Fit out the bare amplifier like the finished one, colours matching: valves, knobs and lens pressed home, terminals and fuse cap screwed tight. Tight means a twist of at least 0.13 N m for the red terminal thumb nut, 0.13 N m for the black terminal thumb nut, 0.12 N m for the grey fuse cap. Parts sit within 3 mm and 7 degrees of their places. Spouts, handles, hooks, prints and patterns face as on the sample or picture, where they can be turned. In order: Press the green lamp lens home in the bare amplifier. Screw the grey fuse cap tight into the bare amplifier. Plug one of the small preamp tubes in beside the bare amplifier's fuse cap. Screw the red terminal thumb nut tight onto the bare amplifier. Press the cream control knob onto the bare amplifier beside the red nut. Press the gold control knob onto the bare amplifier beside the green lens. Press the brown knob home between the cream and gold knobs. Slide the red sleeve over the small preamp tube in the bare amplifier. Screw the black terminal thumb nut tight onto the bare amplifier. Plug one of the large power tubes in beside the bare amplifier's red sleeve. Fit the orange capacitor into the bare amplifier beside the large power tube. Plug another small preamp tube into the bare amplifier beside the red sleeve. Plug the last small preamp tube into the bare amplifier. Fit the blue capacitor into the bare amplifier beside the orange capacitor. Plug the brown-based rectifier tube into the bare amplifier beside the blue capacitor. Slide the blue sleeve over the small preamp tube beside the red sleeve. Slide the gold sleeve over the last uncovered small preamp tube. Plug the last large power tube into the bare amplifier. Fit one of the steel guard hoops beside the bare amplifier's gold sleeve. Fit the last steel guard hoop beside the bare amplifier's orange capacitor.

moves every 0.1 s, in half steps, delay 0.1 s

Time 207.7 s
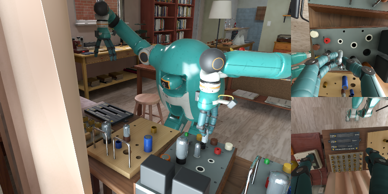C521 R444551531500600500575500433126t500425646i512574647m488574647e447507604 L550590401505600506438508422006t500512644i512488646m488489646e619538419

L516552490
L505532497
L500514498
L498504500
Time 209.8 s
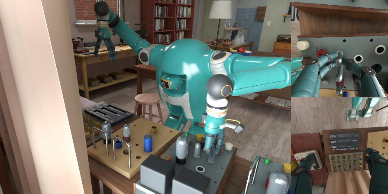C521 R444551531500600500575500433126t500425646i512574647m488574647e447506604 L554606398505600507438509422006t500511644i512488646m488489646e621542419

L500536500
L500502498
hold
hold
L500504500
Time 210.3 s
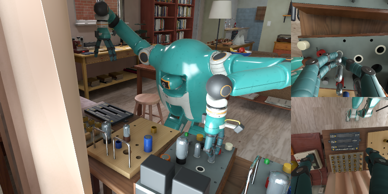C521 R444551531500600500575500433126t500425646i512574647m488574647e447507604 L554606398506599508437510423006t500511644i512488646m488489646e621542419

hold
hold
L502502502
hold
L500500500
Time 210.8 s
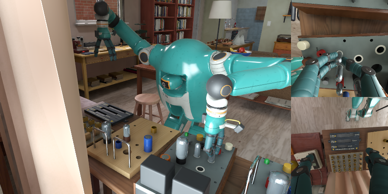C521 R444551531500600500575500433126t500425646i512574647m488574647e447506604 L554606398506600508437510423006t500512644i512488646m488489646e621542419

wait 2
L500502500t500484493i500513495m500513495
Lt500499500i500501500m500501500
Lt500501500i500499500m500499500
L500504500t500502500i500498500m500497500
Lt500503499i500497499m500497499
L502502500t500509500i500491500m500490500
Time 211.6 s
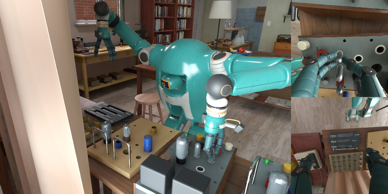C521 R444551531500600500575500433126t500425646i512574647m488574647e447506604 L554606398506600508437509423011t500514644i512486646m488487646e621542419

L500492500t500517500i500484500m500482500
L498478502t500513501m500482500
L495454503i500492500m500491500
L488436509t500502501i500498500m500498500
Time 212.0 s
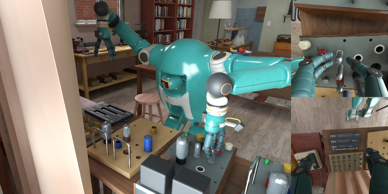C521 R444551531500600500575500433126t500425646i512574647m488574647e447506604 L554604398506600508437510423037t500528645i512473646m488473646e621542420

L467430517
L447434530
L431454539500500500500
L419476544
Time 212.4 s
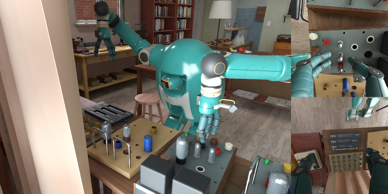C521 R444551531500600500575500433126t500425646i512574647m488574647e447506604 L545588403506600507437509423041t500530645i512471646m488471646e612540417

L416496545498500502500e424506481
L414508545e423506486
L414516547
L416520547498500502500
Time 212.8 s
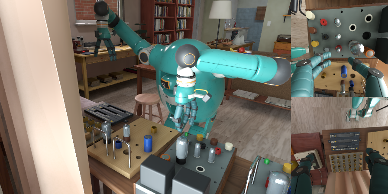C521 R444551531500600500575500433126t500425646i512574647m488574647e447506604 L527588413505600506437508423041t500530646i512471646m488471646e596542413

L418528546
L419536544
L426550538
L438560534498502502500
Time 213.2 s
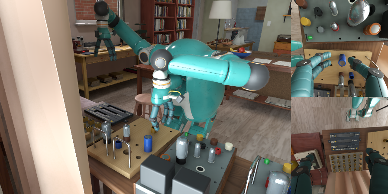C521 R444551531500600500575500433126t500425646i512574647m488574647e447506604 L511593422505600506437507422041t500530646i512471646m488471646e583545413

L460568523
L480566510
L493552504
L498532500
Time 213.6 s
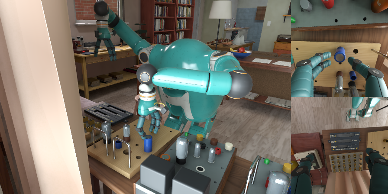C521 R444551531500600500575500433126t500425646i512574647m488574647e447506604 L502609427504600505437506423041t500530646i512471646m488471646e573554414

L500514500
hold
hold
hold
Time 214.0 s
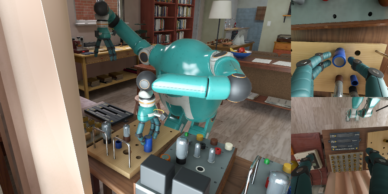C521 R444551531500600500575500433126t500425646i512574647m488574647e447506604 L501612427504600505437506423041t500530646i512471646m488471646e574555414

L500498500t500495500i500504500m500504500
L500496500
Lt500495500i500504500
Lt500495500i500504500m500504500
Lt500495500i500504500m500504500
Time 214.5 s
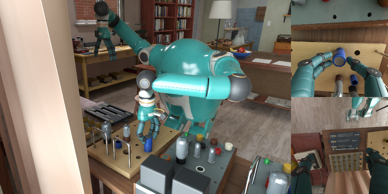C521 R444551531500600500575500433126t500425646i512574647m488574647e447506604 L501611427503600505437506423033t500525645i512475646m488475646e574555414

Lt500495500i500504500
Lt500499500i500504500m500504500
Lt500498499i500501500m500500501
Lt500486494i500509497m500509497
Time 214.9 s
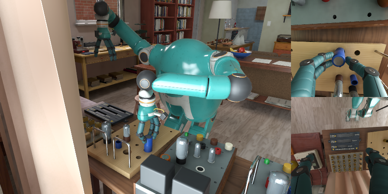C521 R444551531500600500575500433126t500425646i512574647m488574647e447506604 L501611427504600505437506423027t500522646i512478647m488478646e574555414

Lt500473487i500518493m500518493
Lt500466482i500526489m500526489
L498498500t500468483
L500488500m500526489
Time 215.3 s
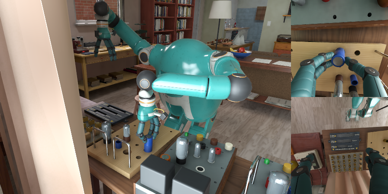C521 R444551531500600500575500433126t500425646i512574647m488574647e447506604 L501611427504600505437506423023t500519644i512479646m488478646e574555414

L500472500i500526489
L502448498500506500500
L505426493500514500500
L510408481500524500500
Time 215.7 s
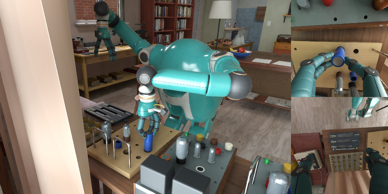C521 R444551531500600500575500433126t500425646i512574647m488574647e447506604 L502603427504600505434506425023t500518644i512479646m488478646e574550414

L520402467500532500500
L528406451500542500500e519442502
L536418439500550498500e532428505
L542430428500556498500e534436505
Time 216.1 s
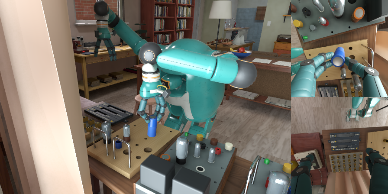C521 R444551531500600500575500433126t500425646i512574647m488574647e447506604 L505585420504600504419506442023t500518644i512479646m488478646e576541415

L544440421500560500500e532452507
L549454414500564500500e532466505
L550468411500566500500
L550496411500566500500
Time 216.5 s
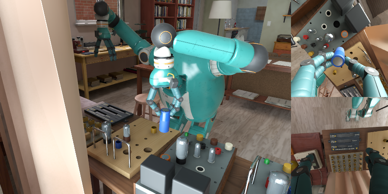C521 R444551531500600500575500433126t500425646i512574647m488574647e447506604 L515572403506600502402506482023t500518644i512479646m488478646e583530416

L549526414500564498500
L539560432498554498500
L527586453498542500500
L515594474498532500500t500470484
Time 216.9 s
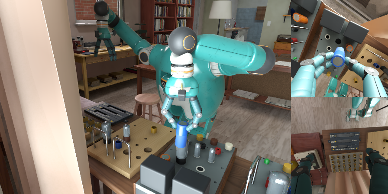C521 R444551531500600500575500433126t500425646i512574647m488574647e447506604 L526579384506600499405506531023t500518644i512479646m488478646e590535414

L506584489498524500500
L503558495500514500500
L502534498500508500500
L500516500
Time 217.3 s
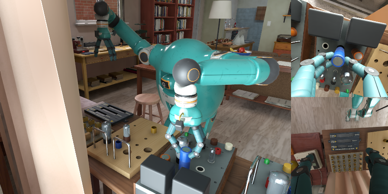C521 R444551531500600500575500433126t500425646i512574647m488574647e447506604 L527595381506600498411506545023t500518644i512479646m488478646e592541413

hold
hold
hold
L498500498500500498500
L494502499499500496500
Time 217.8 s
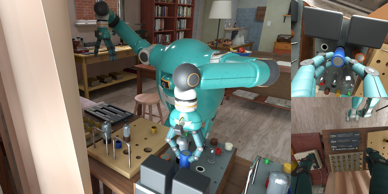C521 R444551531500600500575500433126t500425646i512574647m488574647e447506604 L527596381505600498411506546023t500518644i512479646m488478646e592541413

L494504501499500496500
L496508501
L498510500
L500512500
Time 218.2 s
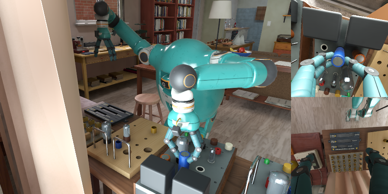C521 R444551531500600500575500433126t500425646i512574647m488574647e447506604 L526597381508600497411508546023t500518644i512479646m488478646e590542413

L500512500
L500512500
L500514500
L500516500
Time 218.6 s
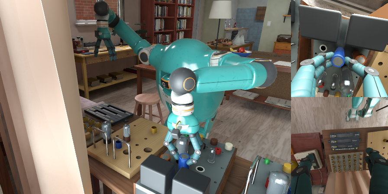C521 R444551531500600500575500433126t500425646i512574647m488574647e447506604 L526599381507600497411508546023t500518644i512479646m488478646e590543413

L500518500
L500522500t500471485
L500524500
L500526500
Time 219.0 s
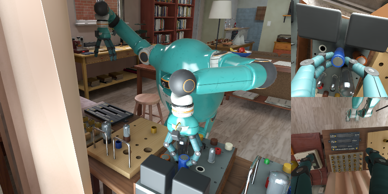C521 R444551531500600500575500433126t500425646i512574647m488574647e447506604 L526601381507600497411508546023t500518644i512479646m488479646e590543413

L502528500
L502528500
L502528500
L500530498t500469483i500525490m500525490
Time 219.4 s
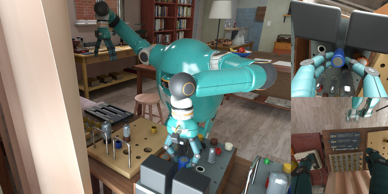C521 R444551531500600500575500433126t500425646i512574647m488574647e447506604 L526603381507600497411508546022t500518644i512479646m488478645e591544413

L500536498
L502540498
L499502496500500500500
L499502496502500500500
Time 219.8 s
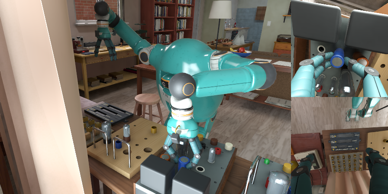C521 R444551532500600500575500433126t500425646i512574647m488574647e447506604 L526603381507600496411508546022t500517643i512478645m488477645e590544413

hold
hold
hold
hold
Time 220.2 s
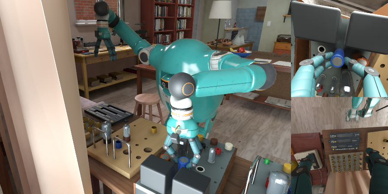C521 R444551531500600500575500433126t500425646i512574647m488574647e447506604 L526602381507600497411508546023t500517643i512478646m488477645e590544413

L502506502t500477489i500520493m500520493
L502508502t500492497i500507498m500507498
Lt500501500i500499500m500499500
Lt500502500i500498500m500498500
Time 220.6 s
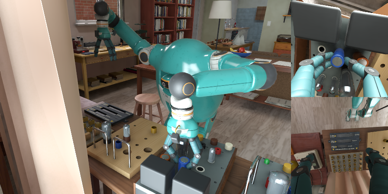C521 R444551531500600500575500433126t500425646i512574647m488574647e447506604 L526602381507600497411508546025t500518644i512477646m488476646e591544413

Lt500503500i500497500m500497500
L502504500
L500492500t500502500
L500476500m500501500
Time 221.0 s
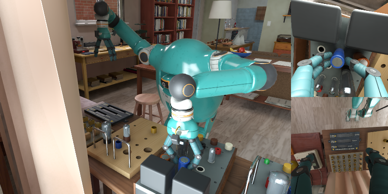C521 R444551531500600500575500433126t500425646i512574647m488574647e447506604 L526603381507600497411508546030t500521644i512474646m488474646e591544413

L498452502t500503500i500501500
L492434512t500504501i500500501m500500501
L472442539t500505502
L449464568
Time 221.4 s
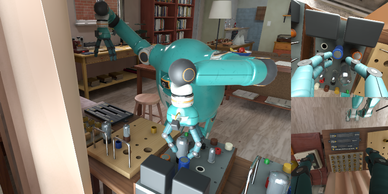C521 R444551531500600500575500433126t500425646i512574647m488574647e447506604 L524591385507600497411508546034t500525645i512474647m488474646e589540414

L438484581502502500500t500503501i500499500
L437496585
L437504585
L435504586500502502500e448498507
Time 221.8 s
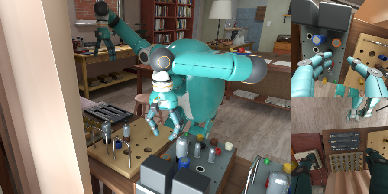C521 R444551531500600500575500433126t500425646i512574647m488574647e447506604 L512589401507600497412508547037t500528646i512473647m488473647e583539414

L437502585e447496509
L437502585e441500513
L437504585502500502500e438502515
L437504585502502502500e437500520
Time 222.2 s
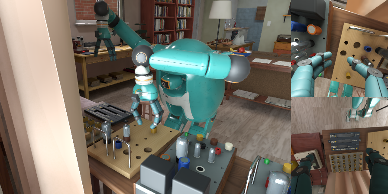C521 R444551531500600500575500433126t500425646i512574647m488574647e447506604 L496589422506600498412507547038t500528646i512473647m488473647e567539417

L437512585
L438520583
L444540573502500502500
L454560561
